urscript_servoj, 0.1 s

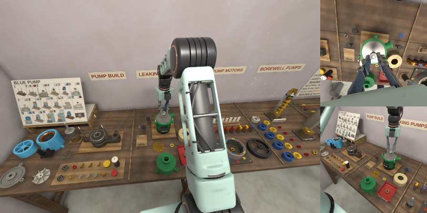R joints 3 42 2 85 -1 54 -18, 596 -20 196, 0 0 -100, 29 -96 0, 24. Torso joints 436. Base. Camera 2 119 779, 73 -14 -66, -19 -98 0
servoj([0.0535, 0.7265, 0.0268, 1.4814, -0.0234, 0.9353, -0.3151])
rq_move(211)
set_torso([0.436])
set_base([0.000, 0.000, 0.0000])

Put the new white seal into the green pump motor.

servoj([0.0534, 0.7348, 0.0266, 1.4845, -0.0237, 0.9242, -0.3149])
rq_move(229)
